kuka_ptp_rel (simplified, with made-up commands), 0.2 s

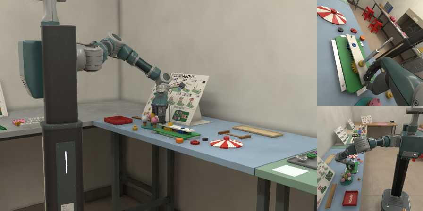R joints 104 31 119 90 37 69 -58, 159 -561 56, 1 -1 -100, -80 60 -1, 17, tips 13 31 124, 23 65 125, 7 61 125, -10 41 57, -21 41 52. Torso joints 655. Base. Camera -1556 307 424, 89 -44 -15, -44 -90 0

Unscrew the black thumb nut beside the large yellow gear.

PTP_REL {A1 0.77, A2 -3.74, A3 0.91, A4 4.80, A5 -3.11, A6 -9.98, A7 -10.21}
GRIP(2.9)
SET_little({little_x -0.3, little_y 1.0, little_z -0.8})
SET_base({forward -0.1, left 0.0, turn_left -0.05})
